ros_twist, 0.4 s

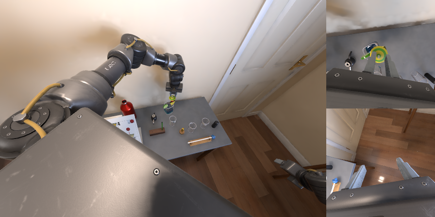R 476 -431 227, 51 -18 -84, -33 -94 0, 81. L 634 269 199, 16 8 -98, 41 -91 -1, 24. Base. Head 32 54. Camera 113 38 811, 50 30 -81, 52 -85 0

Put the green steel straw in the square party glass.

right_twist: {linear: {x: 0.000, y: 0.000, z: 0.000}, angular: {x: 0.00, y: 0.00, z: 0.00}}
right_gripper: {position: 0.081}
left_twist: {linear: {x: -0.018, y: -0.009, z: 0.112}, angular: {x: 0.00, y: 0.00, z: 0.00}}
left_gripper: {position: 0.024}
cmd_vel: {linear: {x: 0.000, y: 0.000}, angular: {z: 0.000}}
head: {pan: 0.00, tilt: 0.00}
